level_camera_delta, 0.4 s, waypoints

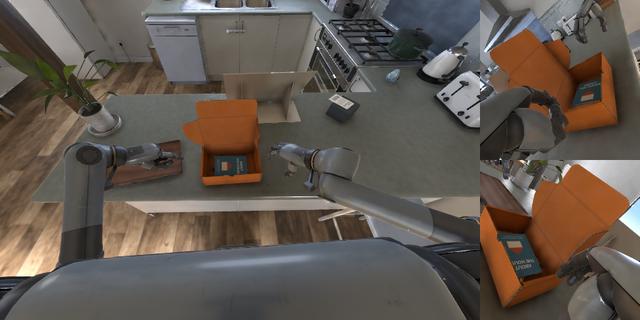R 148 514 308, -14 98 14, -62 -20 76, 75, tips 17 4 124, 28 95 125, 6 96 124, -17 95 121. L -277 508 301, 19 97 13, -80 23 -56, 0, tips 35 -77 94, 30 -110 121, 6 -40 65, -13 -38 60. Base. Head -4 57. Camera 651, 0 84 54, 100 0 0

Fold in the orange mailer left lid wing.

R430502497491531496465t500520500i498483500m500481500r502480500 L444505540502522498500t500500500i500500500m500500500r500501501 B500500500
